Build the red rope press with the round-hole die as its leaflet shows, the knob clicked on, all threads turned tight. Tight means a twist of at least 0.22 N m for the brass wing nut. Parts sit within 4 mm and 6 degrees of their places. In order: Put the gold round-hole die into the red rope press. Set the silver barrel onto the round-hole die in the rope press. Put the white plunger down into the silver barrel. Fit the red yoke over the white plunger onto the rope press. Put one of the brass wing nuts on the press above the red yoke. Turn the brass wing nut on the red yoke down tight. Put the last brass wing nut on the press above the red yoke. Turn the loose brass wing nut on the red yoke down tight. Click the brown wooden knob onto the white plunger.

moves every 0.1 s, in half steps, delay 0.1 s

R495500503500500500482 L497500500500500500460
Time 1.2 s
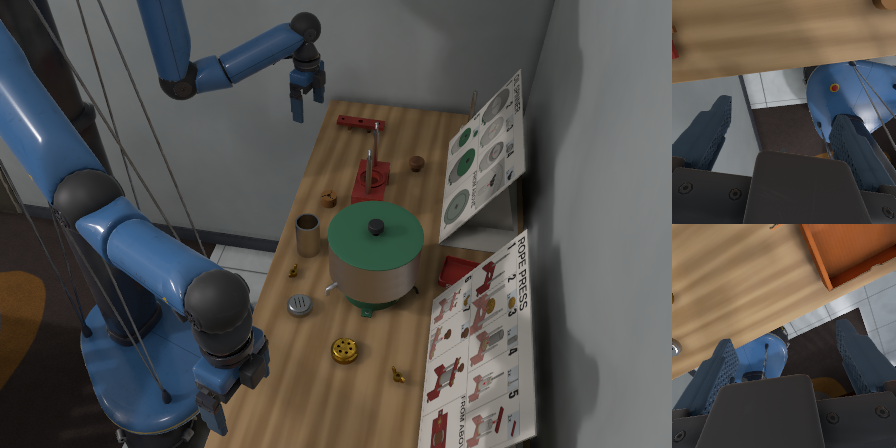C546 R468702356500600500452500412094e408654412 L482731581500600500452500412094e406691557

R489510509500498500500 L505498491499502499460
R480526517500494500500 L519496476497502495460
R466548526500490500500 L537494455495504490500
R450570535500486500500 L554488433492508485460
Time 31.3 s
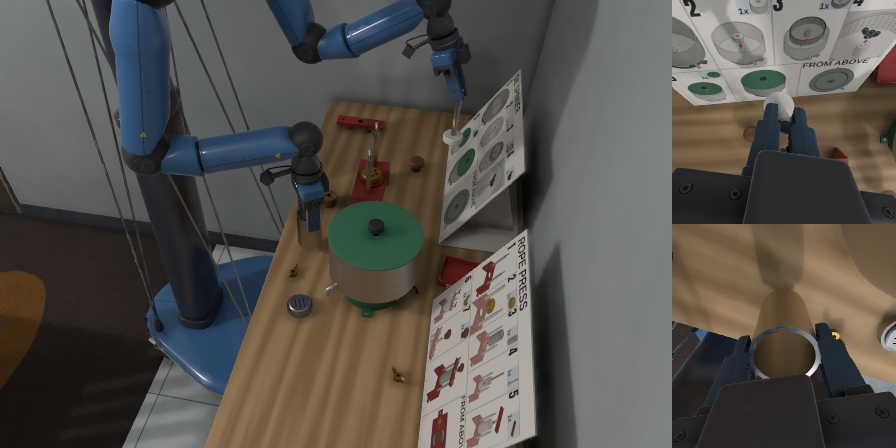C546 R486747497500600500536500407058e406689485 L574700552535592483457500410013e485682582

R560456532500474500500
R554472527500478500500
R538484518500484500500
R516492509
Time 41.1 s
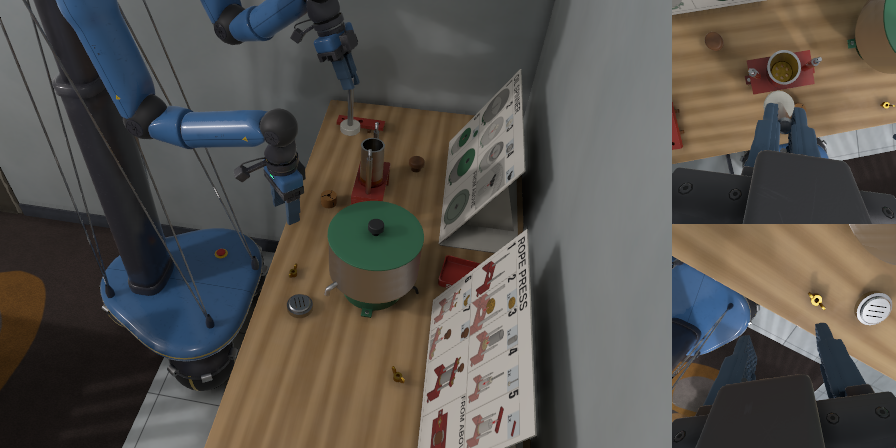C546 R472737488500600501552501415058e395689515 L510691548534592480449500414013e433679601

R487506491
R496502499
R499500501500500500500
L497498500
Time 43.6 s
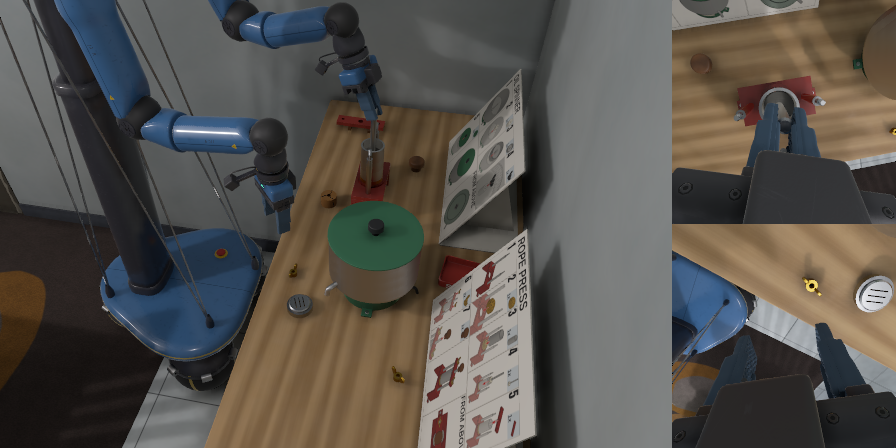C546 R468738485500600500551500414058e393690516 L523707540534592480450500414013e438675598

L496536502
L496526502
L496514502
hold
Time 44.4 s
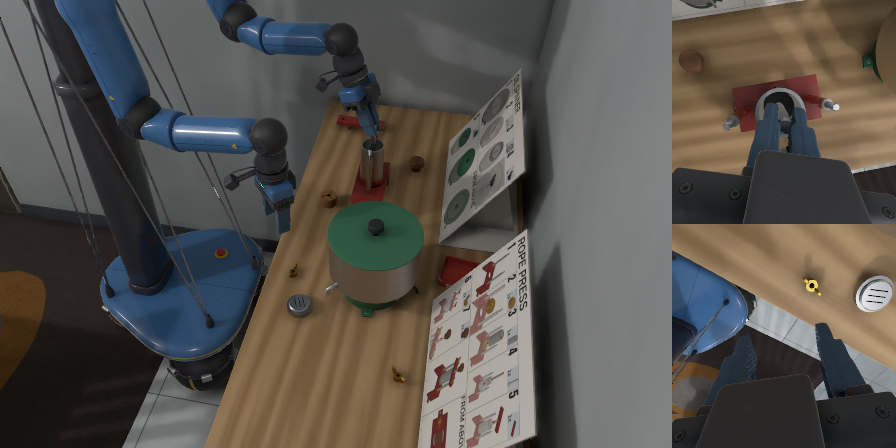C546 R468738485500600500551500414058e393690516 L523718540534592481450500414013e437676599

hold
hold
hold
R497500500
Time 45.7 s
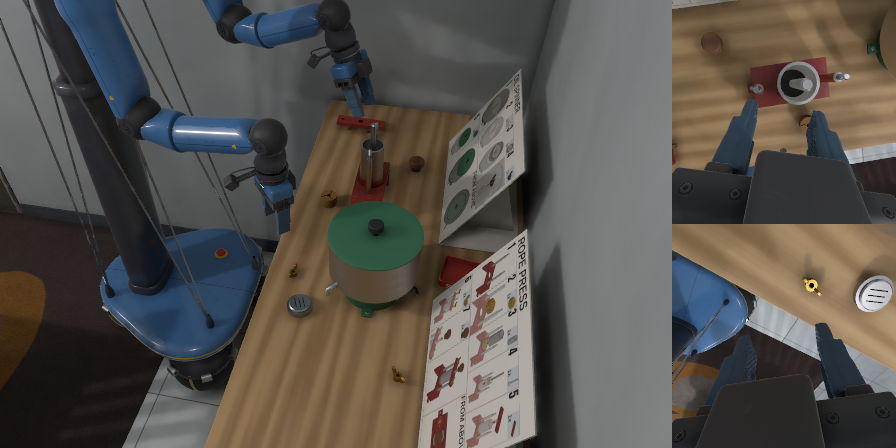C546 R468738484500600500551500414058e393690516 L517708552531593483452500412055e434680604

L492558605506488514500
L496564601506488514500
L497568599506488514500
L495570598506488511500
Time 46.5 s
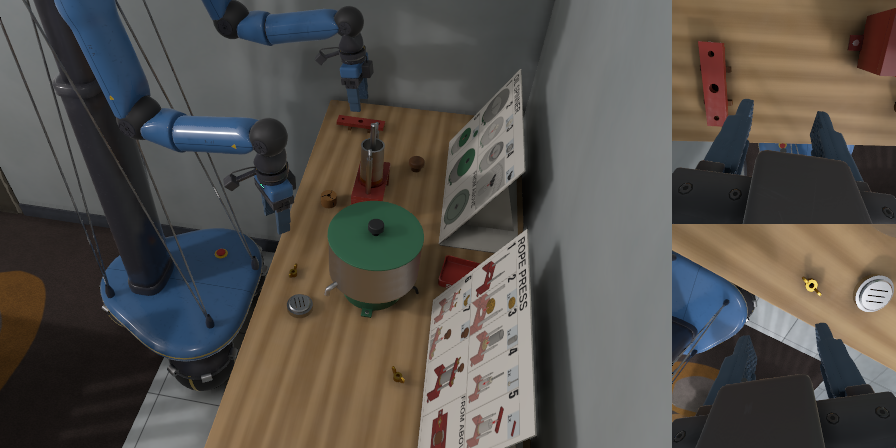C546 R468738484500600500551500414058e393690516 L516736597513599495469500405056e429685620

L498562592505490512500
L496556582503490511500
L495544565503492508500
L497530545503494505500
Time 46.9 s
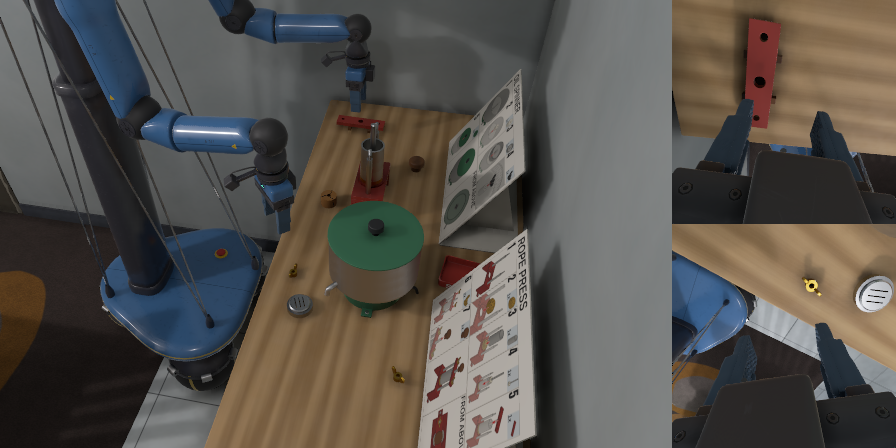C546 R468738485500600500551500414058e393690516 L516750617503600499476500403056e432684625

L496516526502496504500
hold
L496500502
hold
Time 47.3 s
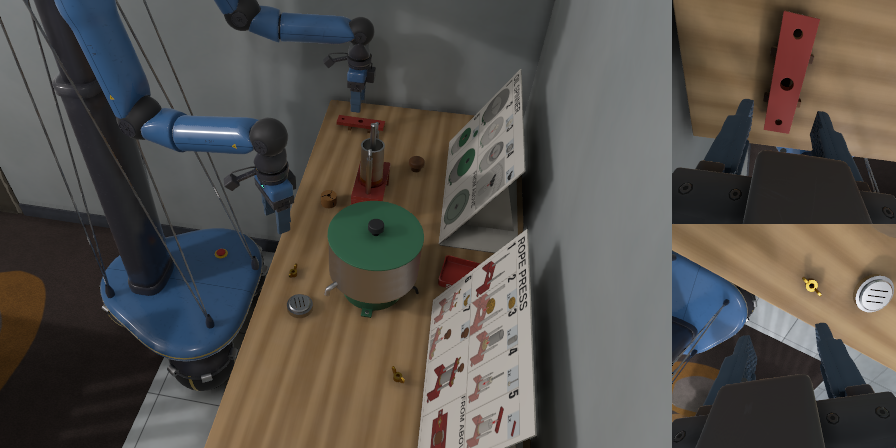C546 R468738485500600500551500414058e393690516 L516754624499600500479500402056e434683627

hold
L504518498
L511538497499502499500
L511552497
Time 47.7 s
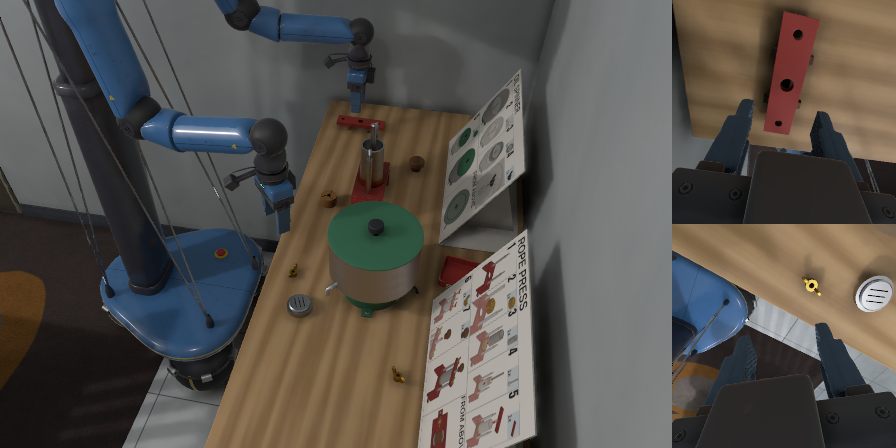C546 R468738485500600500551500414058e393690516 L516756623500600500479500402056e435683627

L505558497
L501550499
L497536500501500499460
L494516500501500499460
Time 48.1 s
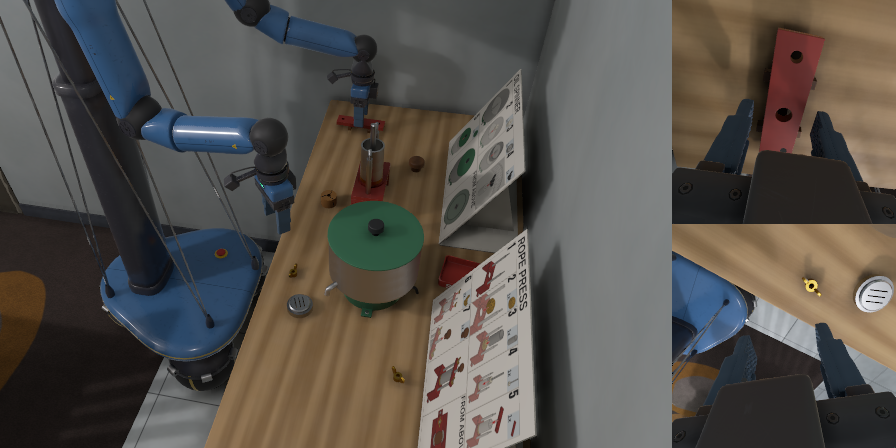C546 R468738485500600500551500414058e393690516 L519768623500600500478500402056e442679626

L494502500500500500460
hold
hold
L496498499499500499460
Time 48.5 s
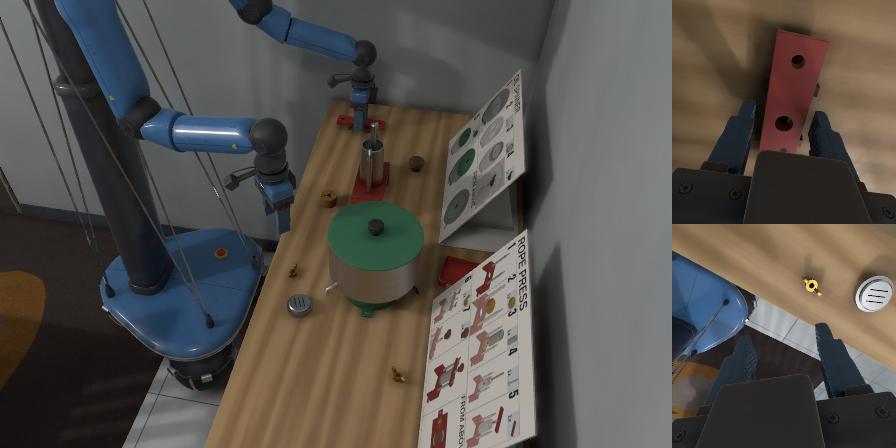C546 R468738485500600500551500414058e393690516 L518770623500600500478500402045e443678626

L496498499500500500490
L496498502500500500490
L496498502501500499490
hold
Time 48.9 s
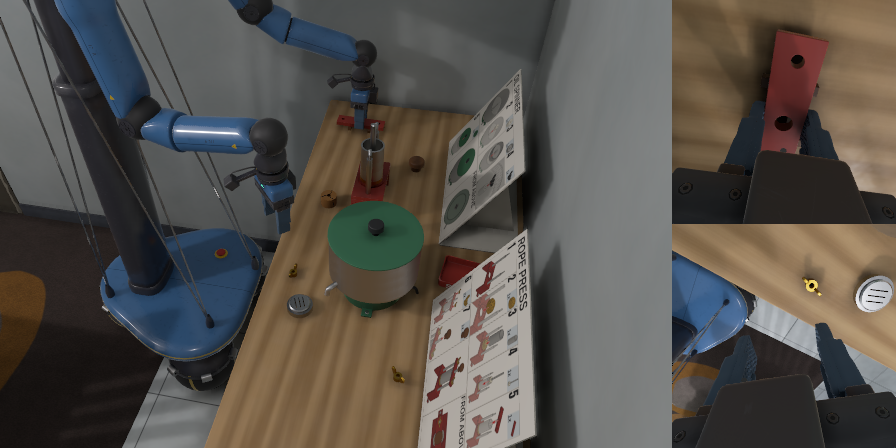C546 R468738485500600500551500414058e393690516 L518770623500600500478500402036e443678626

hold
hold
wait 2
L497478500499500499500
L496454496499502499500
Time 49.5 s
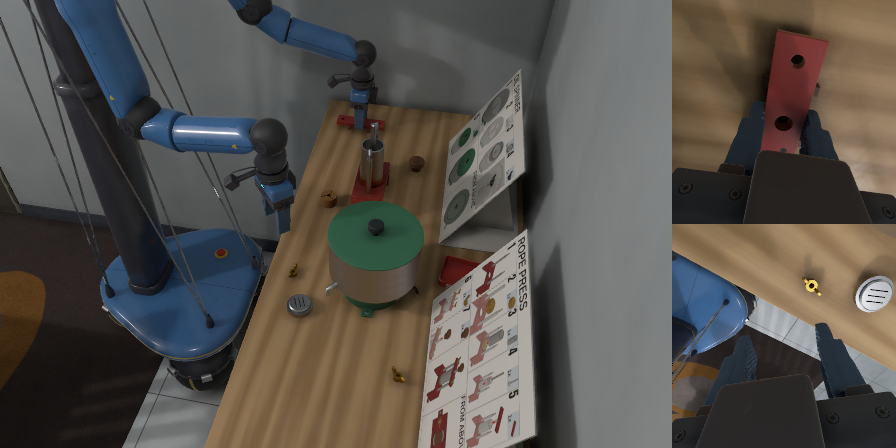C546 R468738485500600500551500414058e393690516 L518770623500600500478500402036e443679626

L492430479500514500500
L485416457500526500500
L479414433500540500500
L474422412500554500500
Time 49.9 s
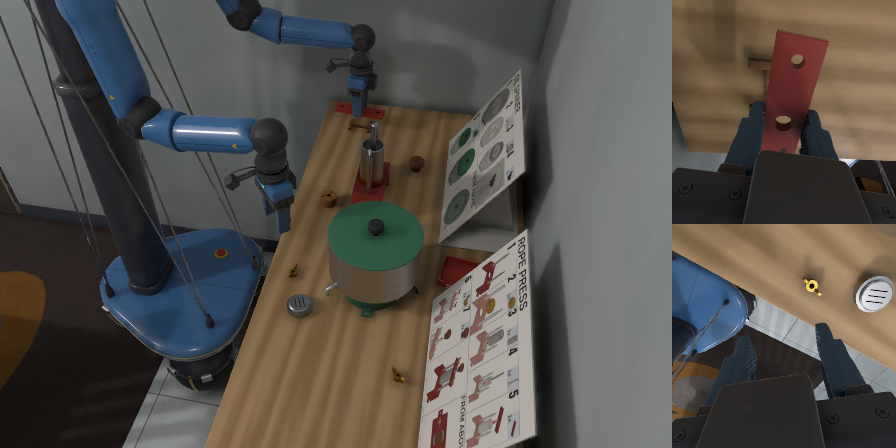C546 R468738485500600500551500414058e393690516 L517754616501600500465500406036e436682625

L475428399500560500500
L477430396500562503500
L480432396500562503500
L481432395500562500500
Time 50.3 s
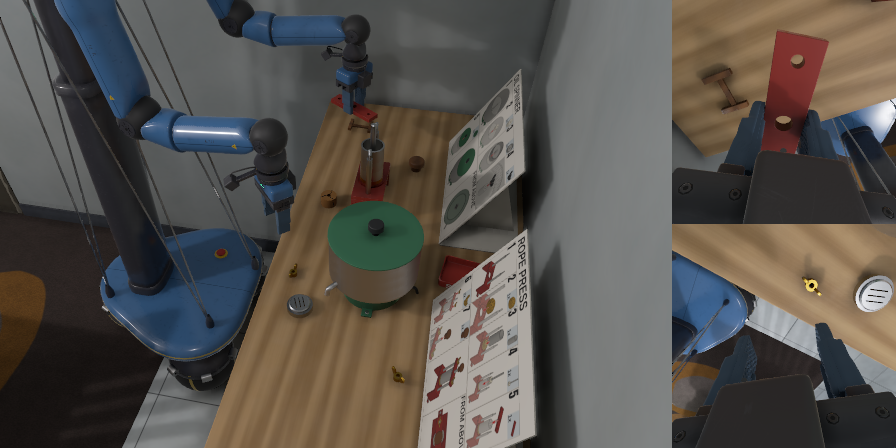C546 R468738484500600500551500414058e393690516 L512740598500600500432500427036e432683619

L484432395499562499500
L487432394499562499500
L488432393500562500500
L491434396500560500500
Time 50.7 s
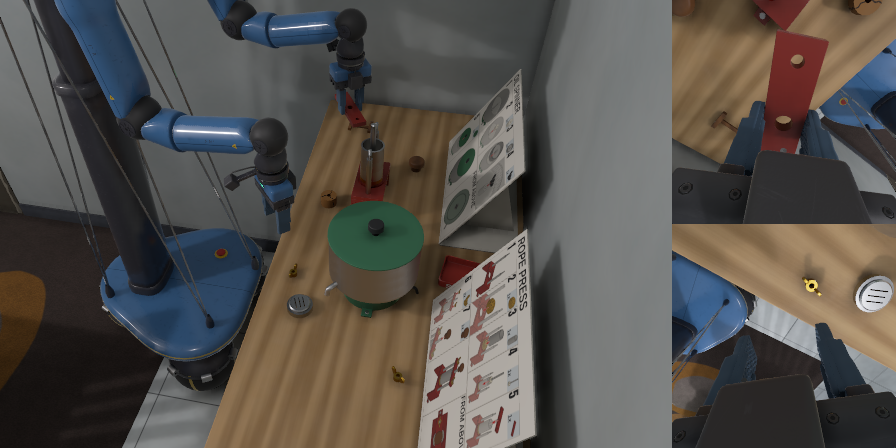C546 R468738485500600500551500414058e393690516 L509723571501600500404501472036e435680609

L495440404499554501500
L497448417499546501500
L499460438500534500500
L498474460499522499500
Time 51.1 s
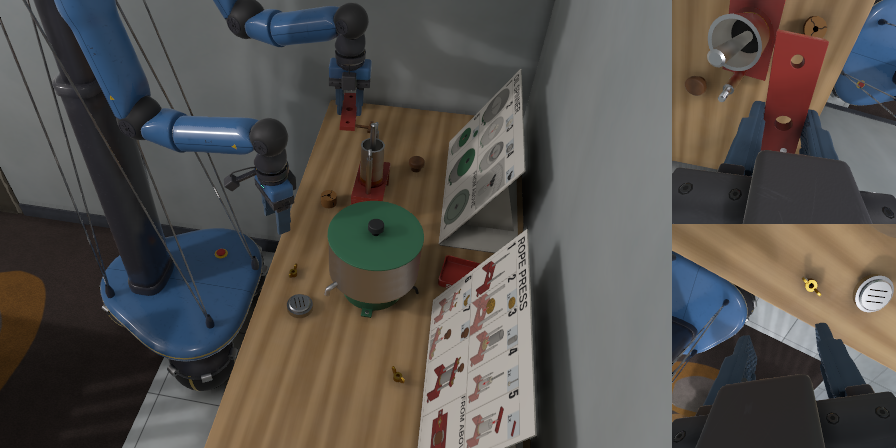C546 R468738484500600500551500414058e393690516 L509711551500600500401500511036e442673597

L496486483499512499500
L497496497
hold
hold
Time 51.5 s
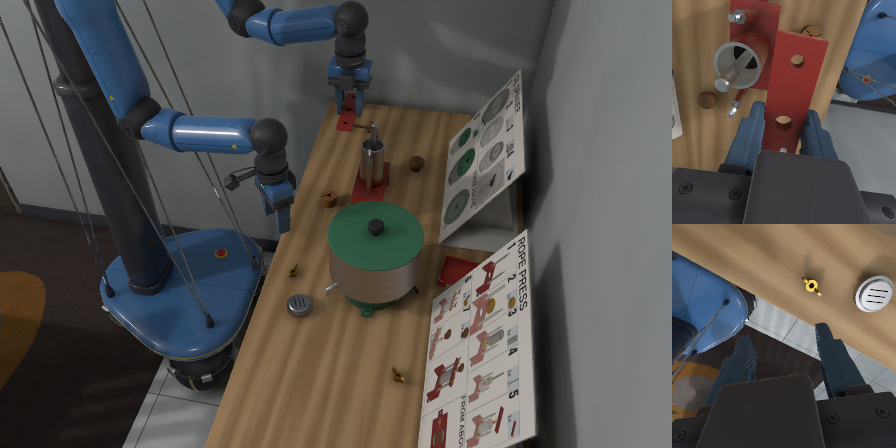C546 R468738485500600500551500414058e393690516 L509709547500600500402500519036e443670594

hold
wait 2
L497500503
hold
hold
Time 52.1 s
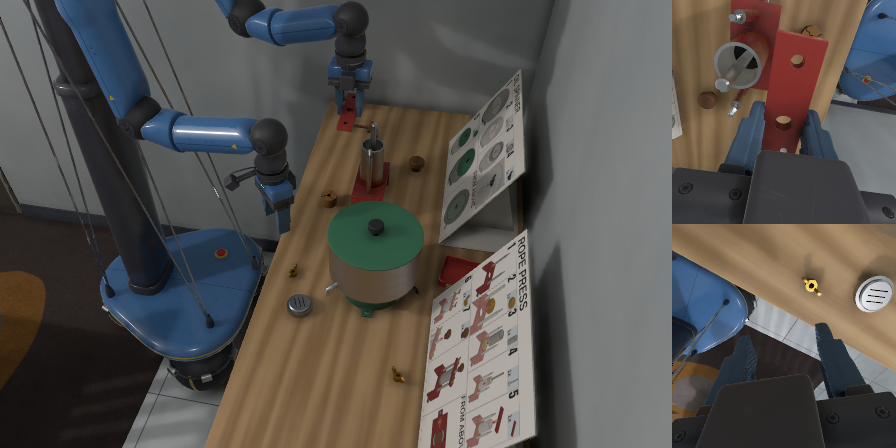C546 R468738484500600500551500414058e393690516 L509709547500600500402501519036e443670594

hold
L511496494
L529494486
L543492479500498500500
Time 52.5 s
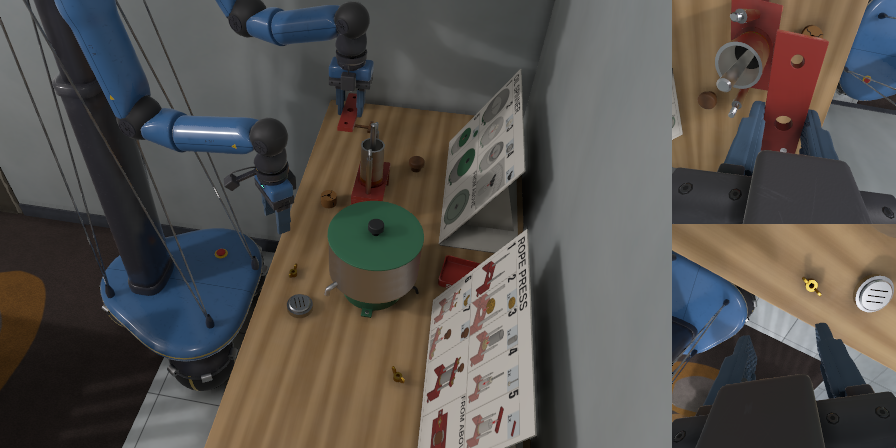C546 R468738485500600500551500414058e393690516 L510709547500600500402501519036e444669593

L550494477
L544496481
L532502486
L512510492
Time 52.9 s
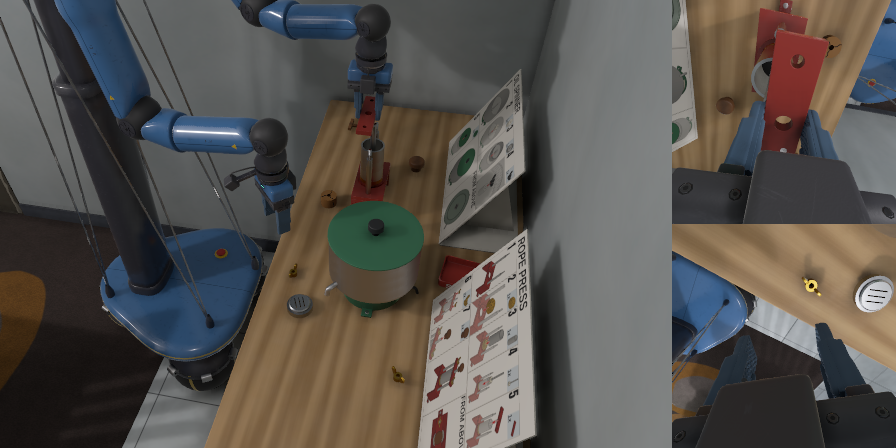C546 R468738484500600500551500414058e393690516 L520708543500600500402500518036e453660588

L500518500
L495524503
L495528503
L496530502
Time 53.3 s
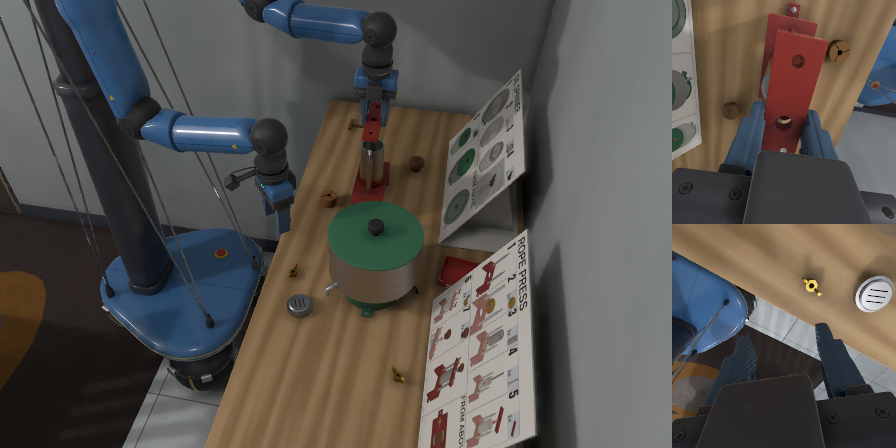C546 R468738485500600500551500414058e393690516 L523712541500600500402500518036e455657588

L496528502
L496524502
L495520503
L495514503
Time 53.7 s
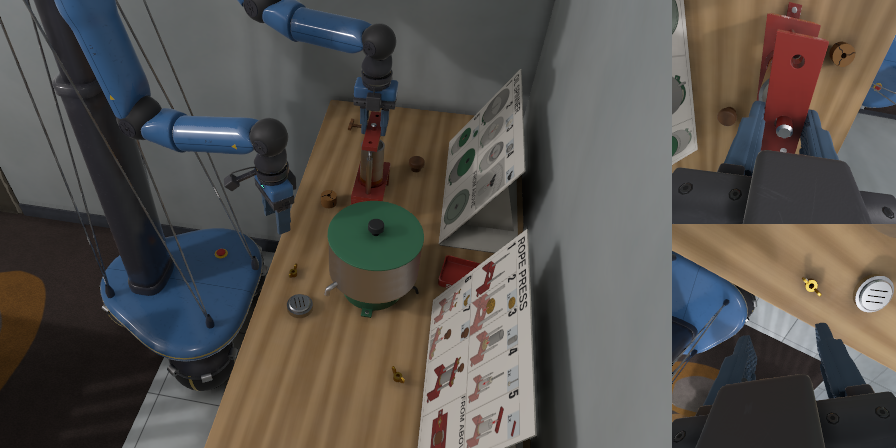C546 R468738484500600500551500414058e393690516 L523719541500600500402500518036e455657588

L493512502
L493506502
L495500503
hold
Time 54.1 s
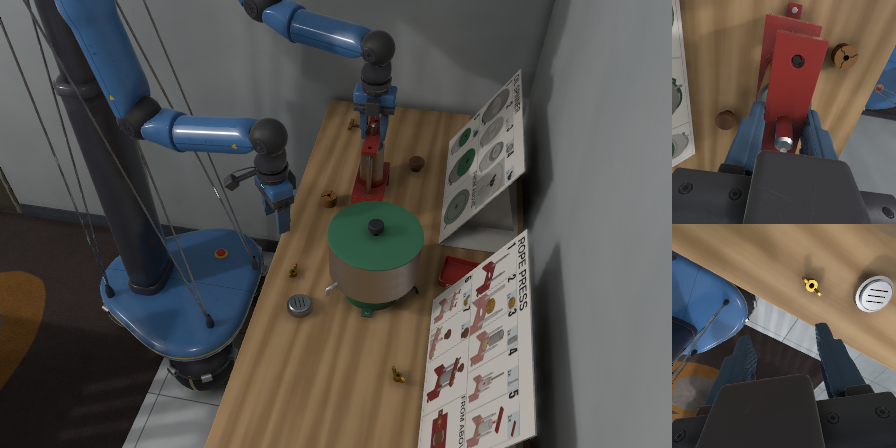C546 R468738485500600500551500414058e393690516 L523722541500600500402500518036e455657587

hold
L495510503
L493522502
L493522502
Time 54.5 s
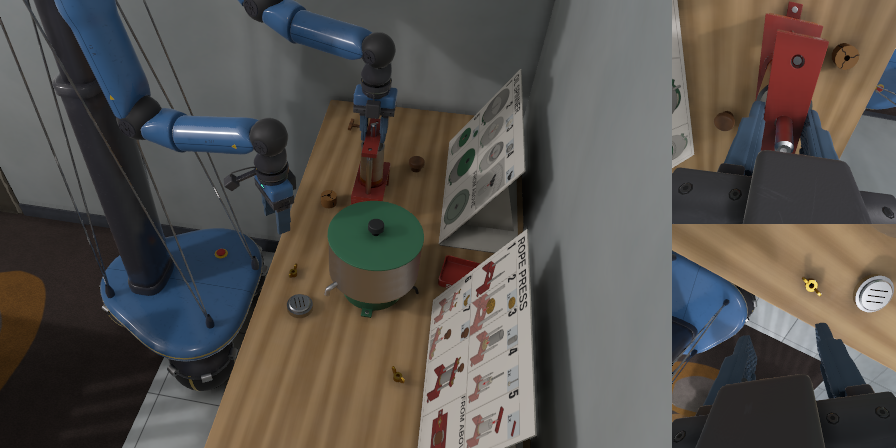C546 R468738484500600500551500414058e393690516 L523724541500600500402500518036e455657587

L495518503500500500518
L495510503
hold
hold
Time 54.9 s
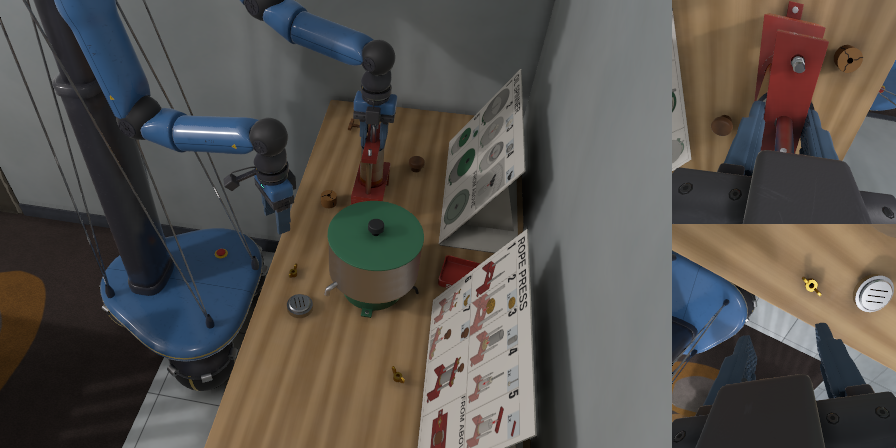C546 R468738485500600500551500414058e393690516 L523727541500600500402500518036e456656587

hold
hold
L493494505
L493476505
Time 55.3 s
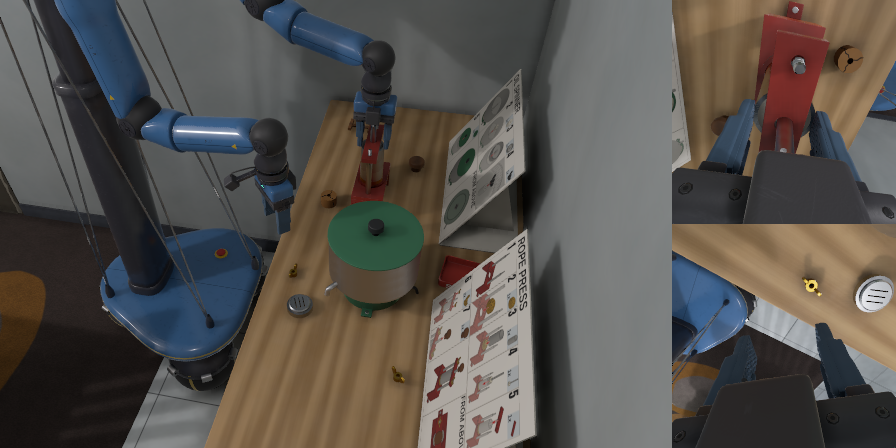C546 R468738484500600500551500414058e393690516 L523727541500600500402500518054e456656587

L495456503
L496432502
L492418503500496500510
L474428520494482500500
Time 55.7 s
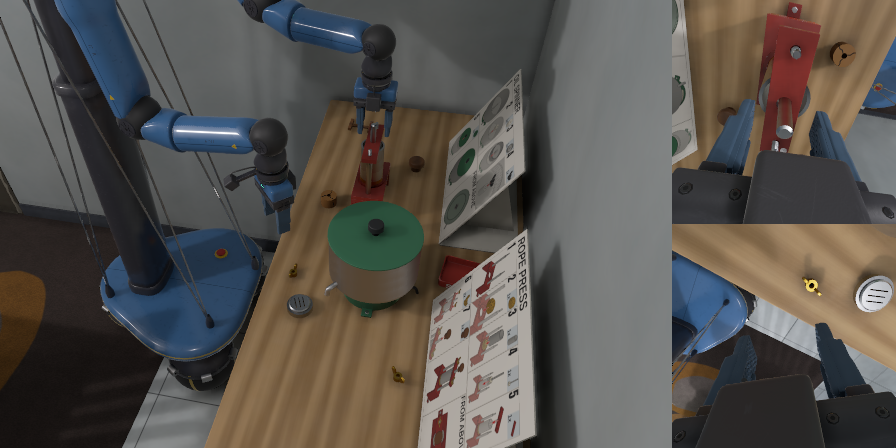C546 R468738485500600500551500414058e393690516 L523716541500600500402500517054e455657588

L454448539490468502500
L435488557489458501500
L419526570489450501500
L411550573489450501500
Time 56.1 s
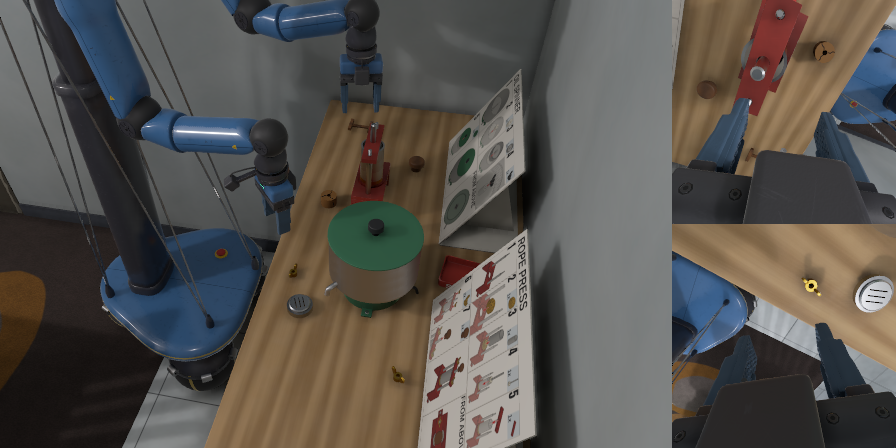C546 R468738484500600500551500414058e393690515 L513708550502600492400501491064e447669595

L412560569489456498500
L413564567489458498500
L416564567491460498500
L417562568493462496500
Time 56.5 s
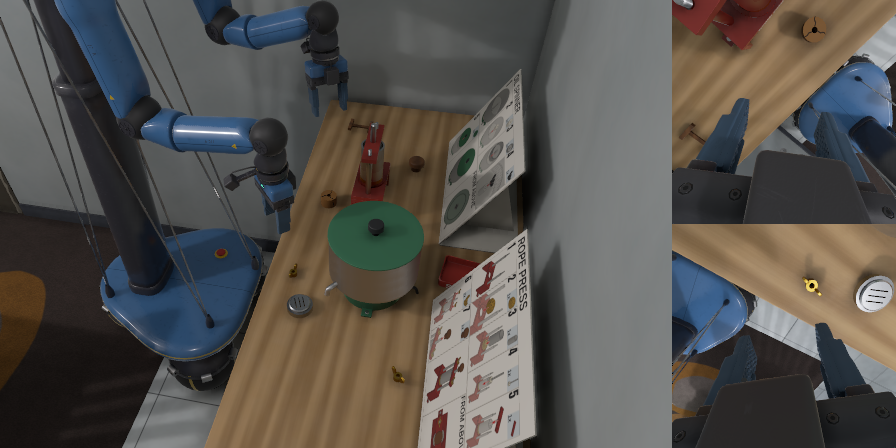C546 R468738485500600500551500414058e393690516 L494721565507599485409500458064e424685612

L417562568491462495500
L417560568491462495500
L416560570491462495500
L417560568493462493500
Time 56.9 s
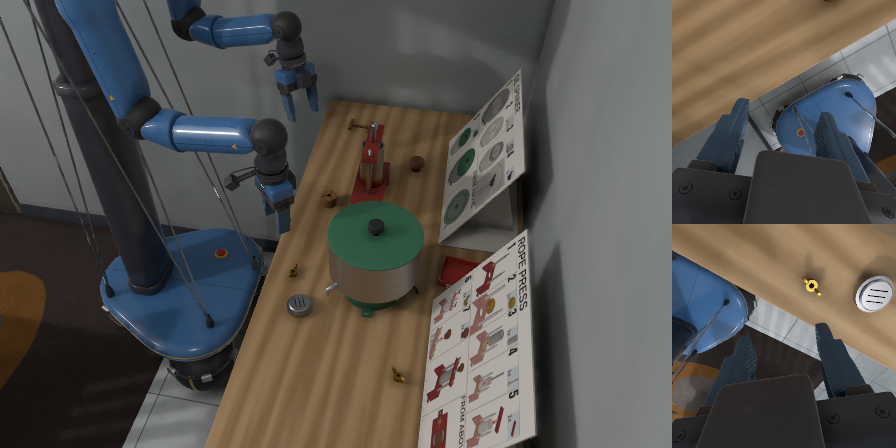C546 R468738485500600500551500414058e393690516 L476734580516597482425500434064e398691627

L419558570494462492500
L424554564494466492500
L432548558495470493500
L449536542497478495500
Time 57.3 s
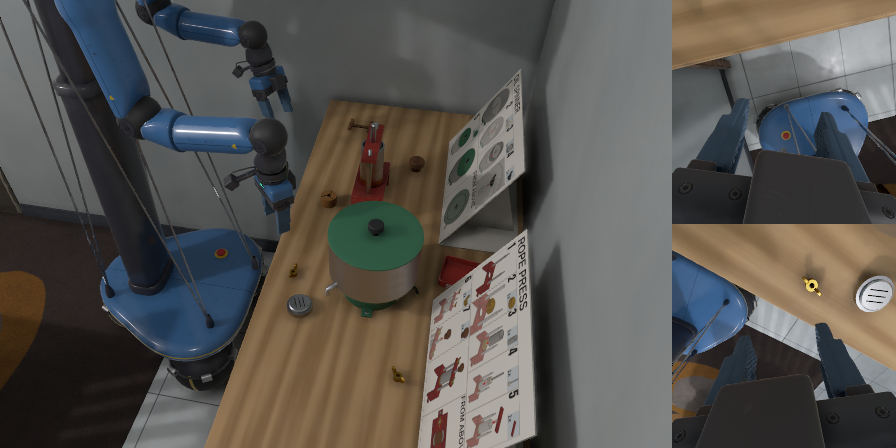C546 R468738485500600500551500414058e393690516 L459746595526595482446499416064e372687640

L466524526498486496500
L482514514500492497500
hold
hold
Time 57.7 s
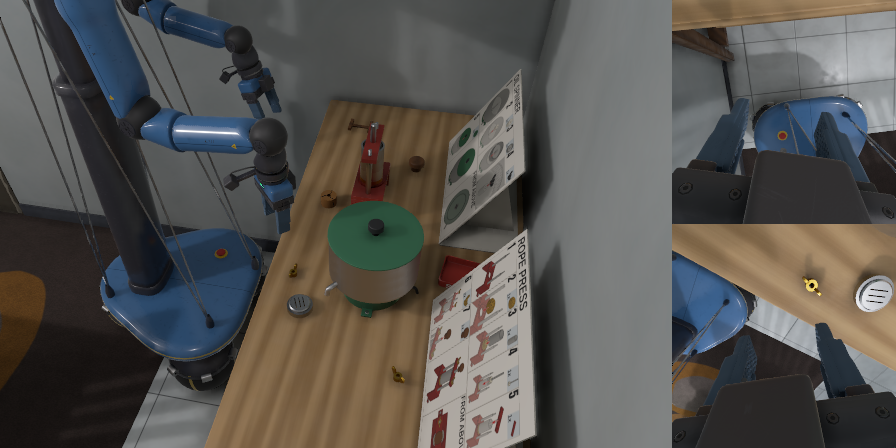C546 R468738485500600500551500414058e393690516 L453751601531594484455500411064e362683645

hold
hold
L497500500
B501499500
B504495500
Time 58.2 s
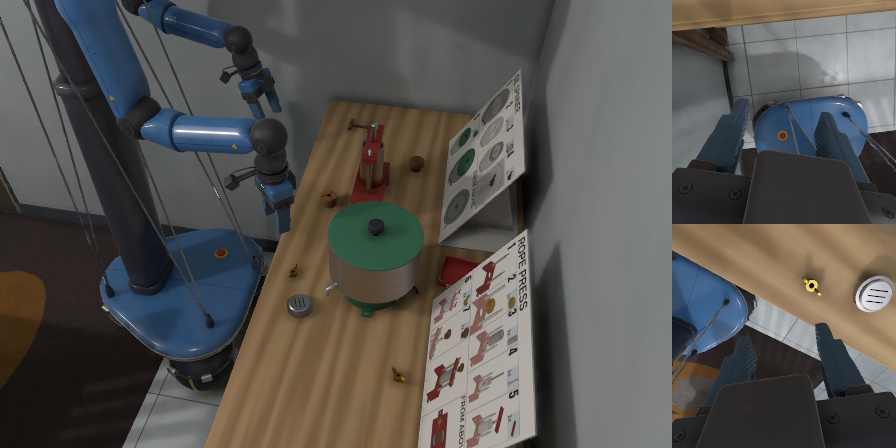C546 R468738485500600500551500414058e393690516 L453750601531594484455500411064e362683645

B509489500
B515482500
B521476500
B525470499
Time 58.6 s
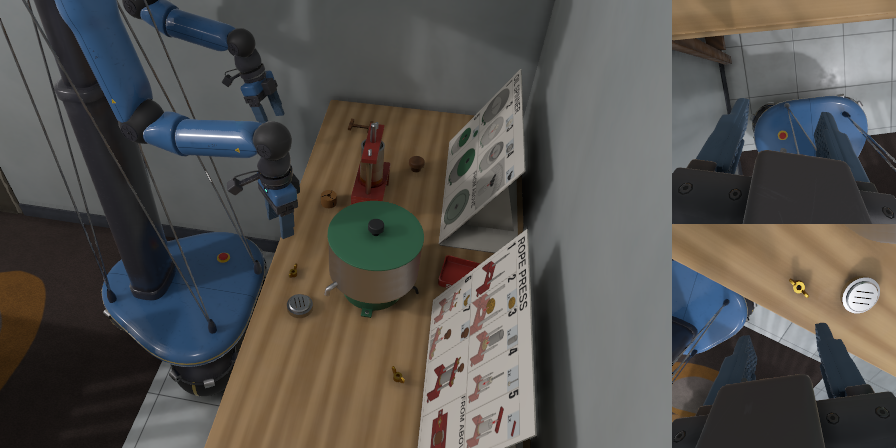C546 R472738479500600500551500414058e396690511 L457750595531594484455499411064e365683640

B529466499
B532462500
B534460500
B535457499
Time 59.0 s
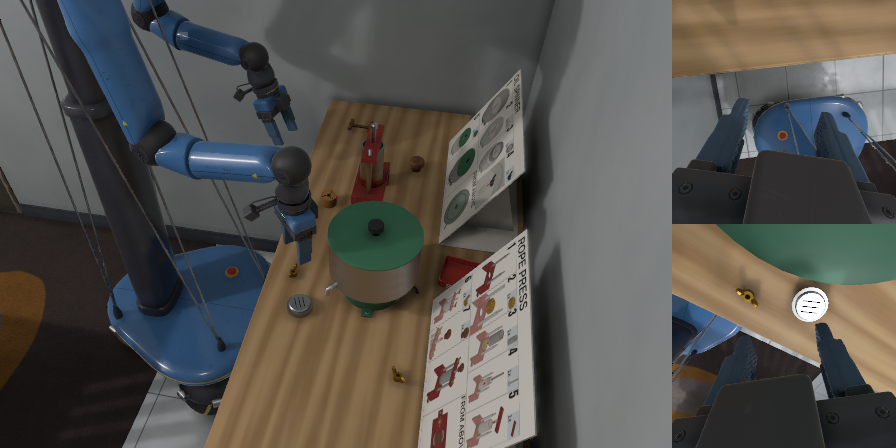C546 R481738463500600500551500414058e405690494 L466750579530594484455500411064e375683623

B537456499
B538456500
B537456500
B535457499
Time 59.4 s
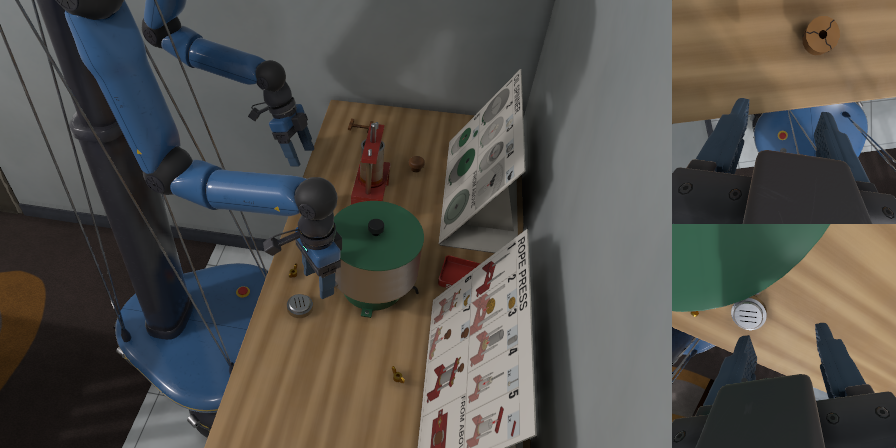C546 R495738437500600500551500414058e418690472 L480750554530594484454500411064e387683601

B534460499
B531464500
B526467500
B523472499
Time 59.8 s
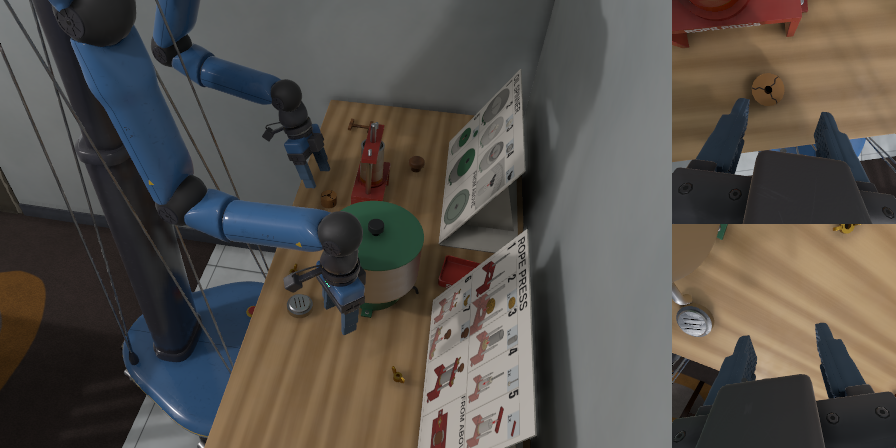C546 R505738417500600500550500414058e431689450 L490750533531594484454500411064e400683580

B520477499
B516483500
B511489500
B505495500
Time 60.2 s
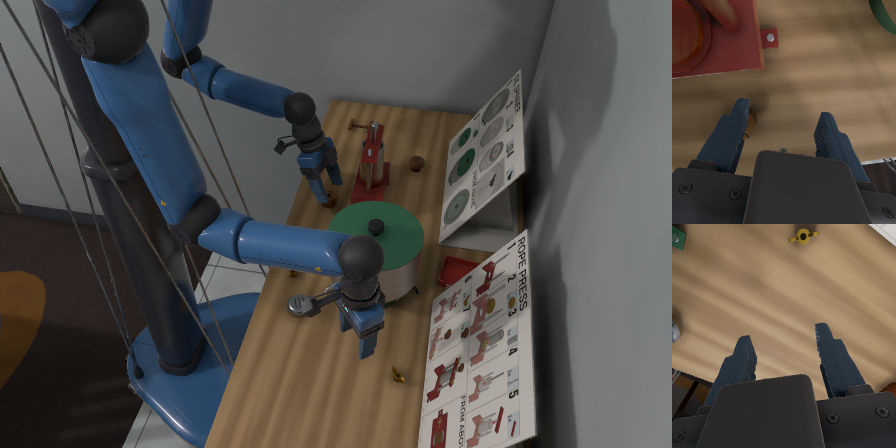C546 R513739406499600501550501414058e438689438 L498751522530594484454500411064e408684567

hold
hold
hold
hold
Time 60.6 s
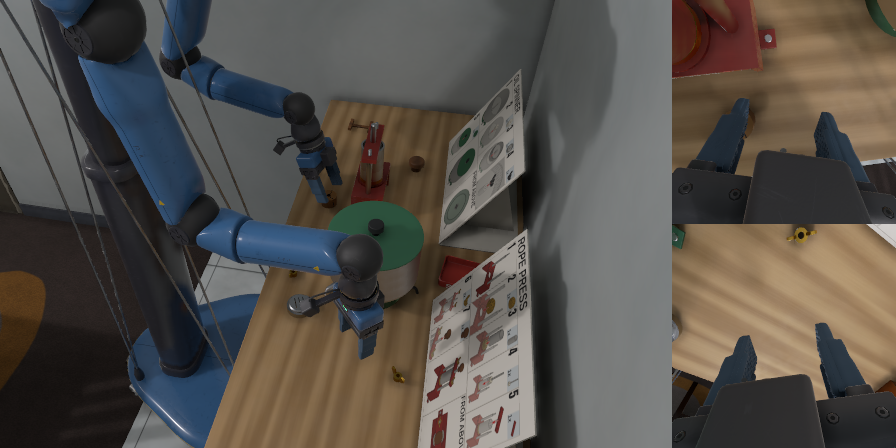C546 R511738406500600500550500414058e439689437 L497750522531594484454500411064e409684566

hold
hold
hold
hold
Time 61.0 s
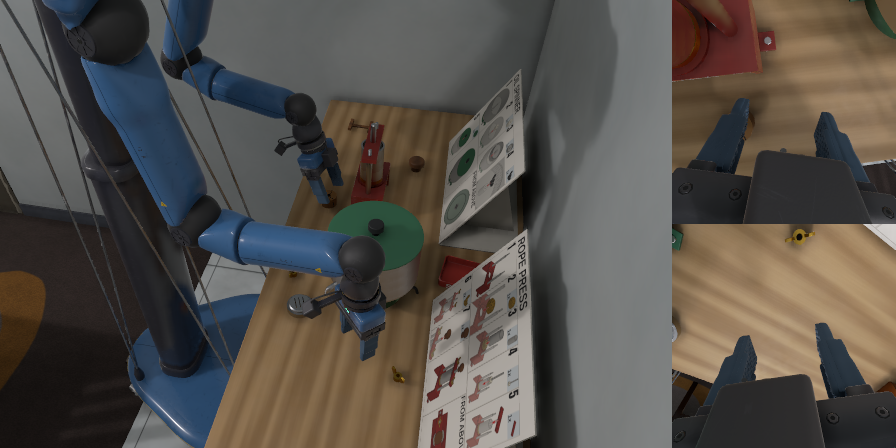C546 R512739406500600500550500414058e439689437 L498751522530594484454500411064e409684566

hold
R513510504
R530524503
R550538502
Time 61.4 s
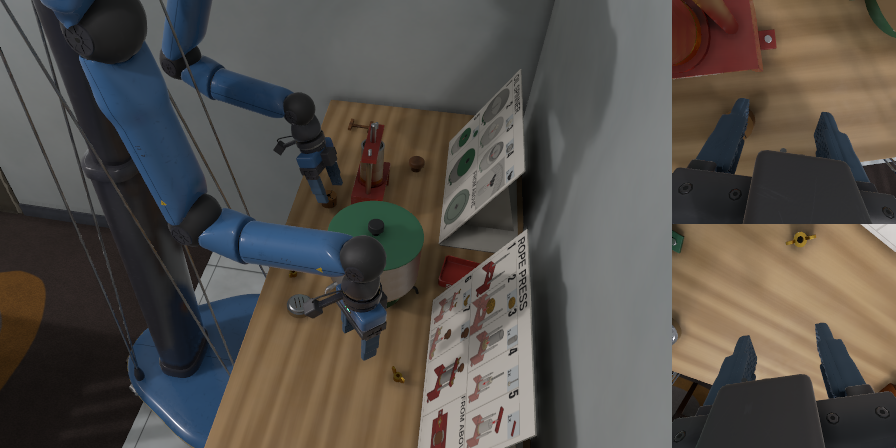C546 R514740406500600500550500414058e440689436 L498751522531594484454500411064e409684566

R563548505
R567550506
R561546507
R546534506
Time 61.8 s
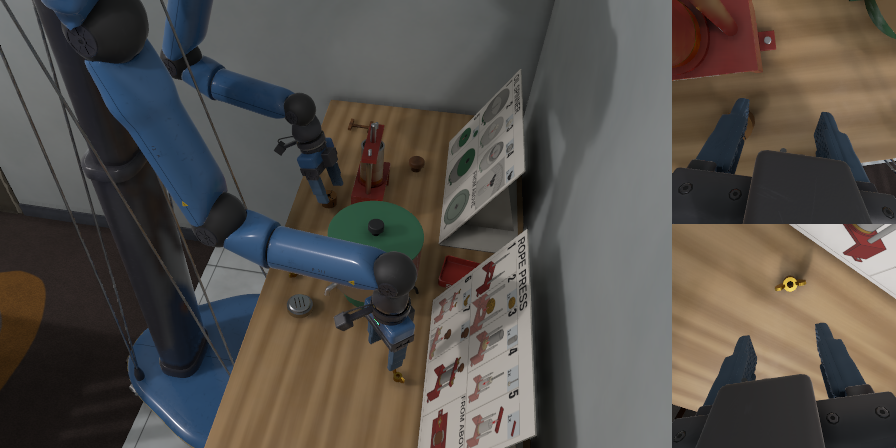C546 R527751407499600500550500414058e451686434 L498751522530594484454500411064e409684566

R529520504
R514510502
hold
hold
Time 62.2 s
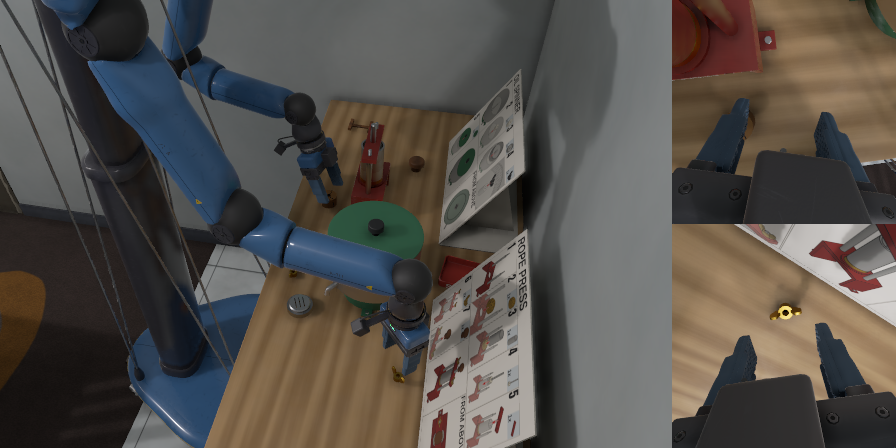C546 R533755408500600500550500414058e458683432 L498751522530594484454500411064e409684566

hold
hold
R501498499
R504498498
hold
